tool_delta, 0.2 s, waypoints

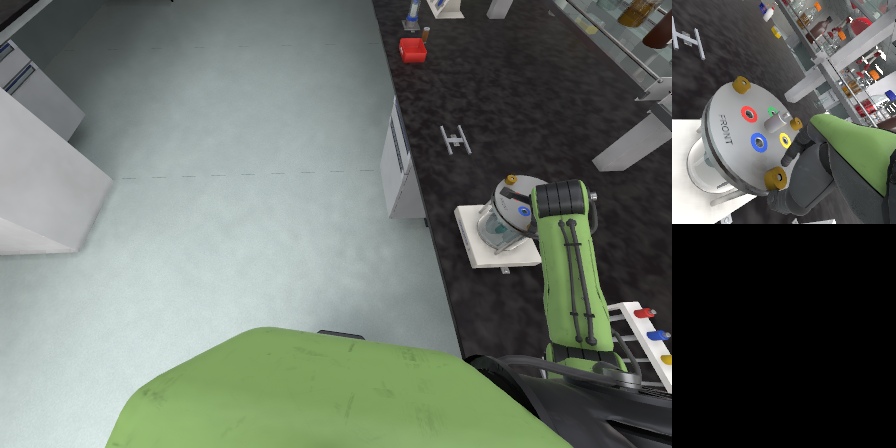R 511 553 305, 22 97 -14, 77 -8 64, 20, tips 15 22 124, 15 71 125, 7 43 74, -10 41 66. Base. Camera 1589, 0 87 49, 100 0 0

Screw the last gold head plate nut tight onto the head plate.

R502500500497491483496t501504499i500496500m500500499r500500499 B500500500
